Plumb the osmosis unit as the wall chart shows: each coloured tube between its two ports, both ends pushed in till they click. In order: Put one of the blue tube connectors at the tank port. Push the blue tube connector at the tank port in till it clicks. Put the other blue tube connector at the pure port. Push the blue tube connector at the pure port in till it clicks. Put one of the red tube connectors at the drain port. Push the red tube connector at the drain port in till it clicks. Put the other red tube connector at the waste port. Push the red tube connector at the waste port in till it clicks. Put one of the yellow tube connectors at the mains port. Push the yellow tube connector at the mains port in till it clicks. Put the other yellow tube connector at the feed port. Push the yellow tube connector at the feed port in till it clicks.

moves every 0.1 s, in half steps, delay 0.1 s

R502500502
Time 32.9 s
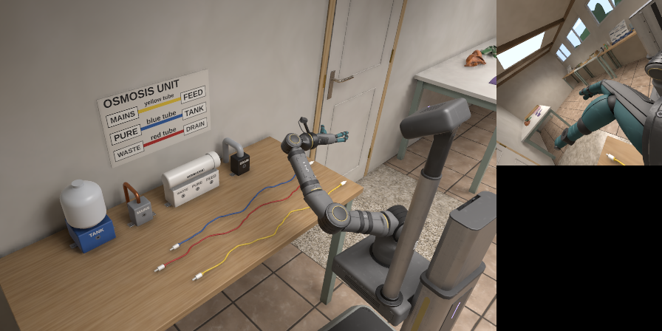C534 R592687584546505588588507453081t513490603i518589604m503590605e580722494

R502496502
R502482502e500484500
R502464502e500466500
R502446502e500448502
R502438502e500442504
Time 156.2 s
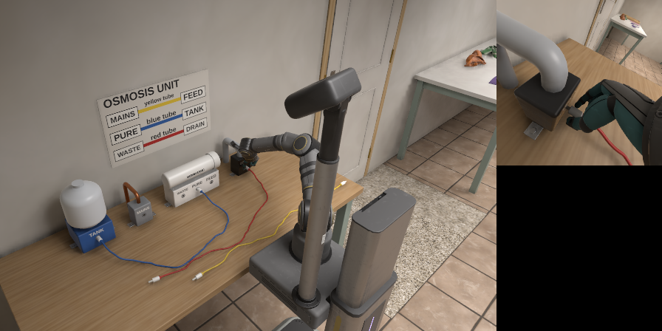C534 R507760624464591519574515566012t512522604i513556605m506537558e560685546

R528502473m500499503
R528502473m499500502
R517500484
hold
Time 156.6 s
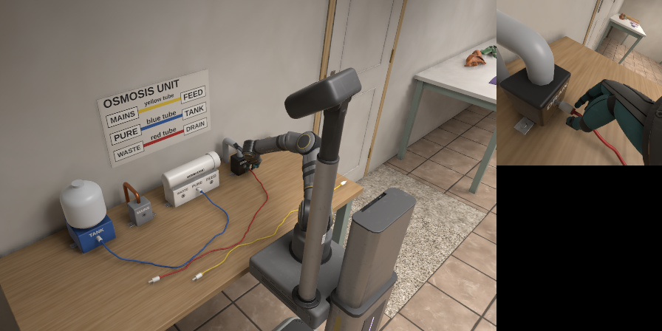C534 R510760620464591519574515566011t512522604i513556605m505536562e563682545

hold
hold
Rt501505500i500496500
hold
Ri500496500
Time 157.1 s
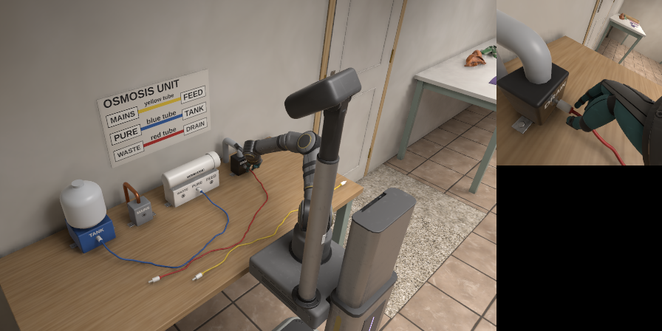C534 R511760620464591519574515566009t512524604i513555605m505537562e563681545

Rt500504500i500495500
Rt500504500i500495500
Rt500504500i501495500
Ri501495500
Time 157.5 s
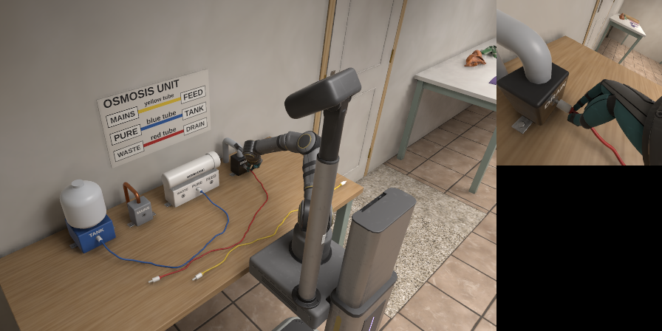C534 R511760620464591519574515566002t513529605i513549605m505537562e563682545

Rt500499500i500495500
Rt500505499i500496499
Rt501513496i502488495m500500498
Rt502517495i503486494m501500497
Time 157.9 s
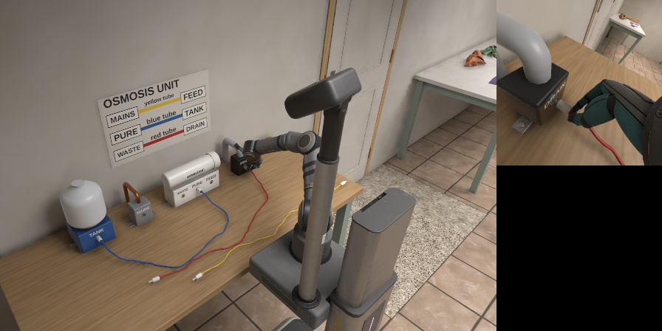C534 R511760620464591519574515566000t512529605i514546606m505537562e563681545

Rt502515495
R498498502t502517494i503484493m500500497
R496496504t502520492i502480491m500500497
R495496507t502522490i503478489
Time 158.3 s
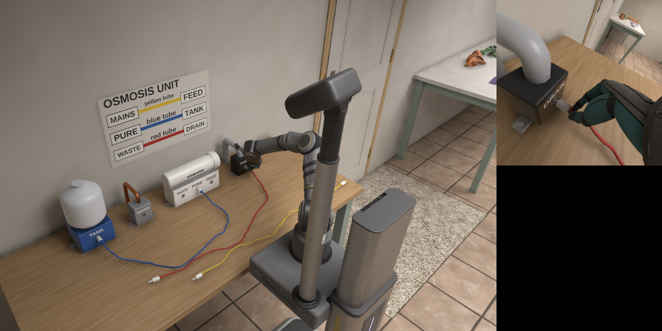C534 R511760620464591519574515566000t512532604i513546605m505537559e563681545

R495496507t503524489i505476488m500500497
R491498509t504527487i506474486
R487500511t504529485i506472484m500500498
R485500511m500500498
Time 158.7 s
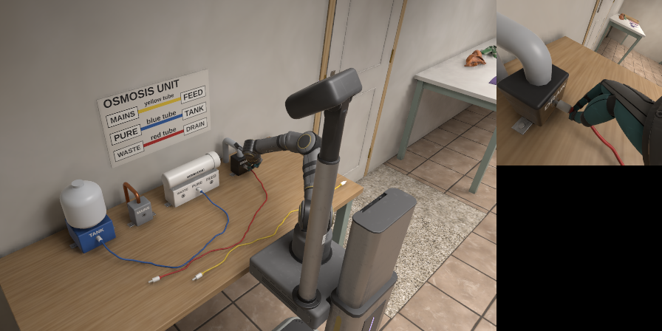C534 R511760620464592519574515566000t512532604i514546605m505537556e563682545

R485500513m500500498
R483500514
Rm500501498
R487500511
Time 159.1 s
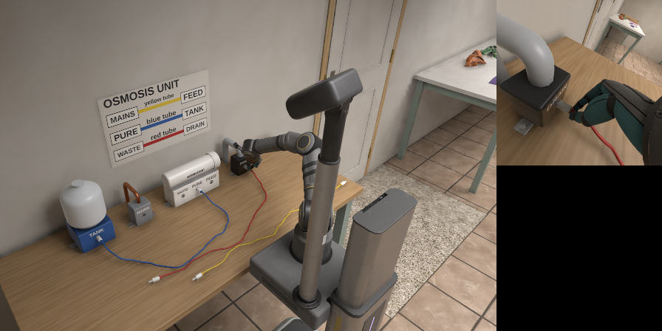C534 R510760621464592519574515566000t512533604i514546606m505537554e562683545

hold
hold
R496500504
R502500500t503521490i504479489m500500502
Rt501506497i501494497m500499505
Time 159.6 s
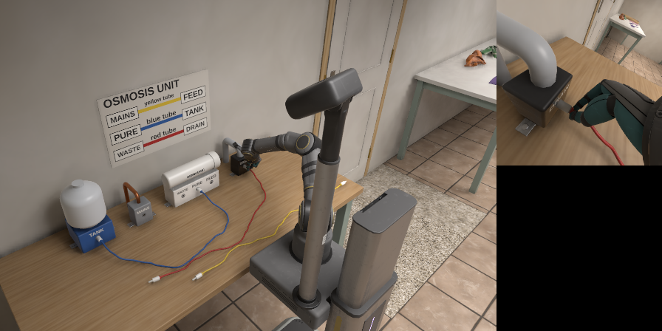C534 R510760621464592519574515566000t512533604i514546606m505538552e562683545

Rt500494500i499506500m500498507
Rt500493500i499507500m500499507
Rt501492501i499508500
Rt501494500i499505500m500500503
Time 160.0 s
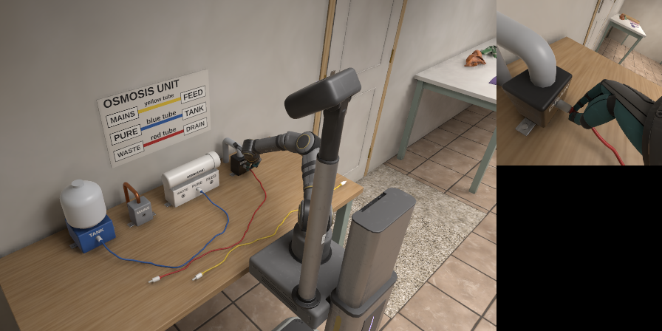C534 R510760621464591519574515566001t512529604i513550605m505536559e562682545

Rt501498500i500501500
Rt500501500
R502496498t500498500i500503500
R503480490t500495500i500505500
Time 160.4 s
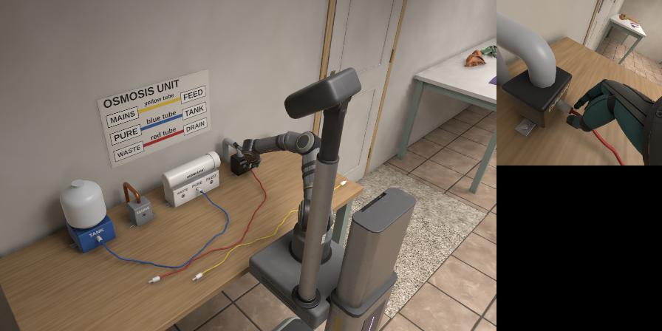C534 R510760621464591519574515566008t513525604i513553605m505536562e562682545

R506462477t500495500
R499448450500498500500
R489448425500496500500
R472456398500486500500e518436452
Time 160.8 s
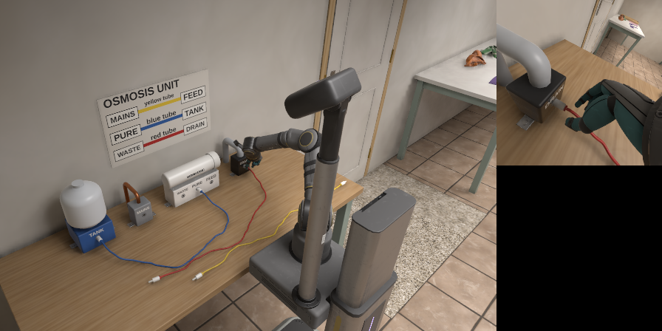C534 R510754616464591519573515566015t513520604i513558605m505536562e564678542

R459466383502476500500e515438448
R448476374502468500500
R444484373504464500500
R438490373502464500500
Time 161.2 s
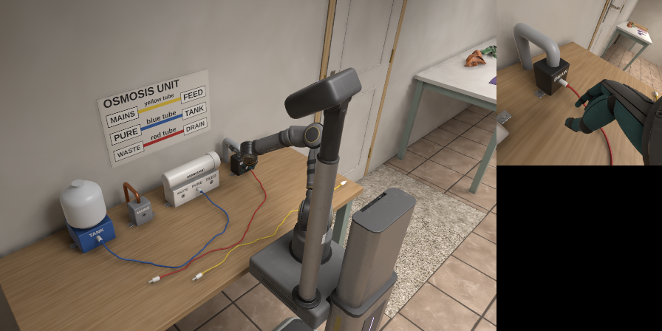C534 R503748597461591516564514576015t513520604i513558605m505536562e566667534

R434492376502464502500
R428494380502464502500e483472467
R424496383504464502500e480482478
R419500387504464500500
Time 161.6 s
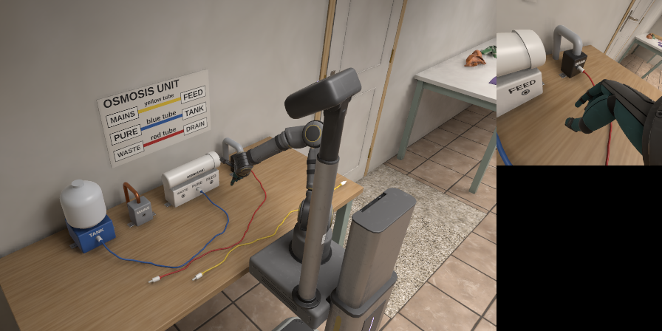C534 R492747575458590510546512588015t513520604i513558605m505536562e564660526

R413500390504464500500
R411502392502466500500
R411500392502466502500
R415502390502466502500e452510507
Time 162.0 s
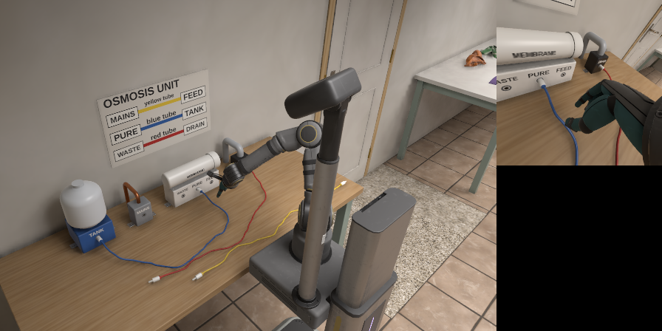C534 R477747556457590503528510596015t513520604i513558605m505536562e558659524

R421504387504466502500e450512505
R426504382504466502500e448512503
R434506380504466502500e445512497
R442506375502466502500e445510493
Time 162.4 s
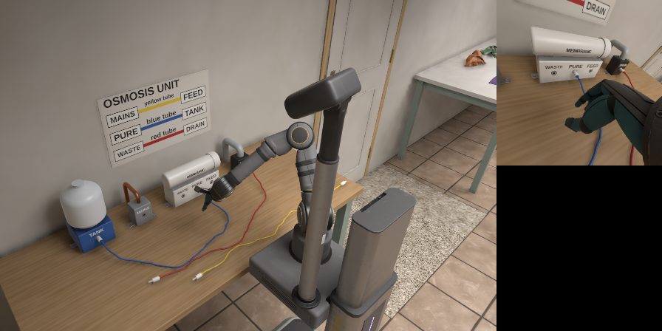C534 R464747536456590497508507599015t513520604i513558605m505536562e549660525

R448508372502466502500e445512491
R453508370502464502500e443514487
R455510370504464502500e440518486
R453510370504462502500e434522482
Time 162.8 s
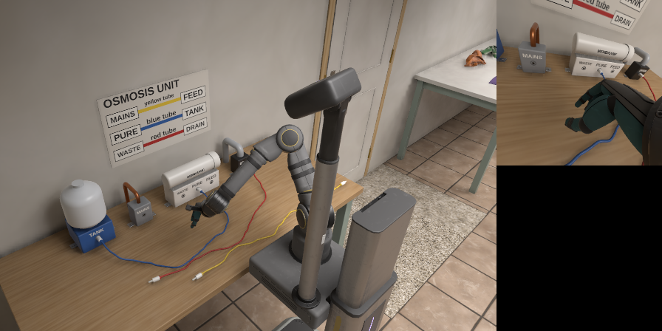C534 R455749514457590490488505599015t513520604i513558605m505536562e540662523

R450512372504462502500e430528479
R444514375504462502500e425532475
R440518379504464502500e423538471
R439518387502466502500e427542469
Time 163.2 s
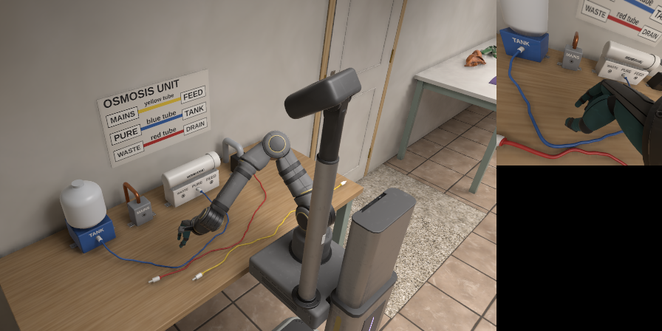C534 R446751492460590483466502594015t513520604i513558605m505536562e528667520

R442522399502470502500
R452524420502474502500
R464526439502480502500
R479518466
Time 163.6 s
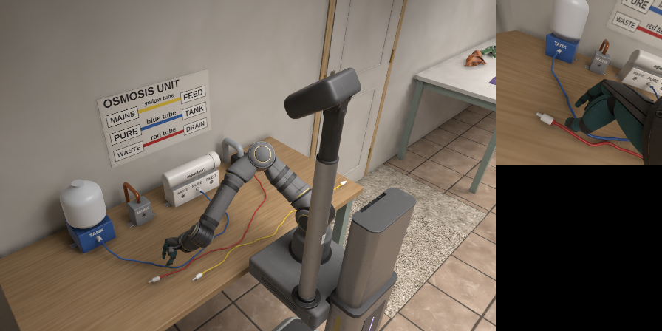C534 R437755474463590478450500587015t513520604i513558605m505536562e516674514

R491510485500494500500
hold
hold
hold
hold
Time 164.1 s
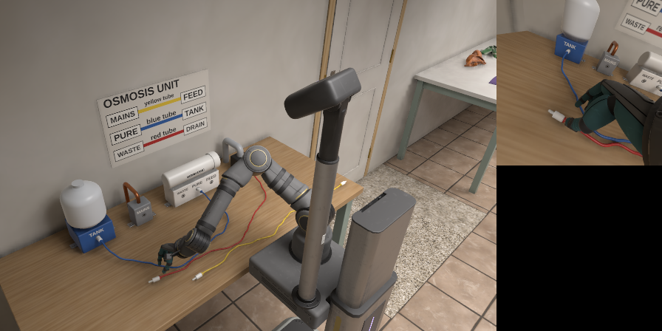C534 R435757471464590477447500585015t513520604i513558605m505536562e513676512

hold
R502498504
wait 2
R500498502
hold
R500498502
R500500502t500502500i500498500
R492508497t500504499i500496499
R483518492500502500500t500502500i500498500
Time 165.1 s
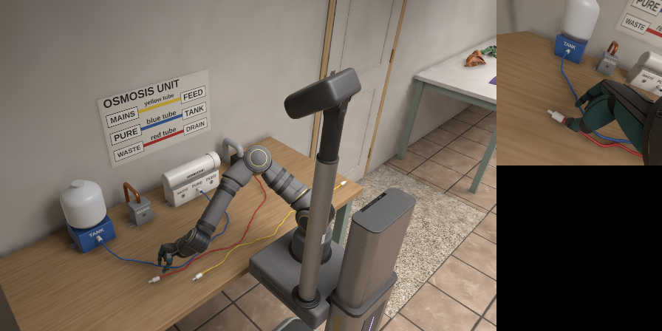C534 R435757471464590477447500585015t513520604i513558605m505536562e513676512

R475530486498504502500t500503500i500497500
R473538487t500500501i500501501
R479542490498504502500t500502500i500497500
R487540495t500499500i500501500
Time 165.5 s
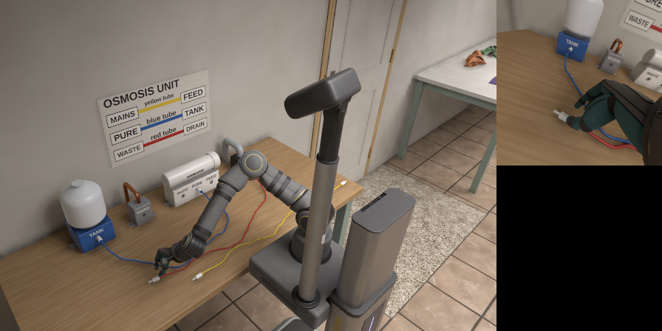C534 R431762469463590477448500586010t513523604i513555605m505536562e509681510

R494534499
R498526500
R500516500
hold
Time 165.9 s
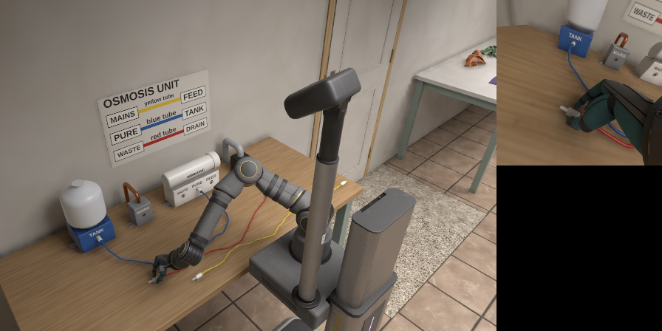C534 R429768468462590477449500586011t513522604i513556605m505536562e506685508

hold
Rt500502500i500498500
Rt500504500i500495500
hold
Rt500504500i500495500
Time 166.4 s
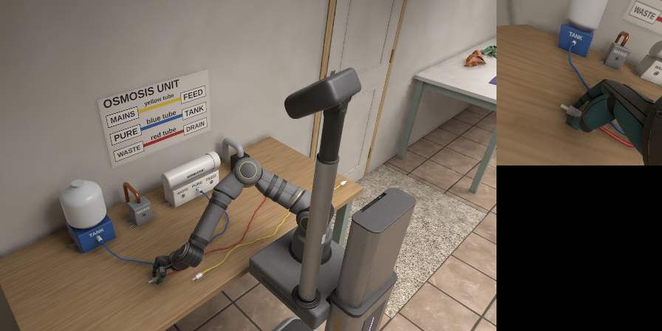C534 R429769468462590477449500586010t513523604i513555605m505536562e505685508

Rt499504500i500494500
Ri500494500
Rt500499500
Rt501503499i501494498
